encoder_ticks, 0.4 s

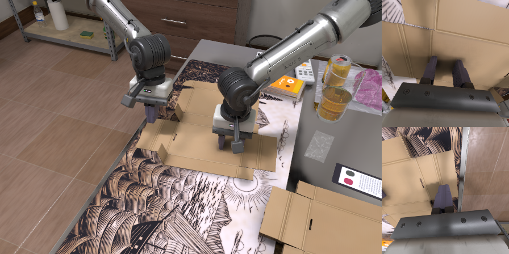R joints 85 27 -102 83 79 -70 -125, 615 -131 57, 17 1 -99, 8 -100 0, 0. L joints 92 13 -122 70 104 -61 -122, 610 81 16, 0 0 -100, 8 -100 0, 36. Torso joints 234. Base. Camera 1160 153 605, -68 -22 -70, -31 95 0
3019,2360,891,2996,2949,1252,621,0,3095,2198,660,2849,3226,1350,660,36,234,0,0,2048

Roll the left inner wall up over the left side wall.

2996,2341,887,2842,2986,1292,485,0,3089,2198,657,2851,3223,1356,663,36,233,0,0,2048
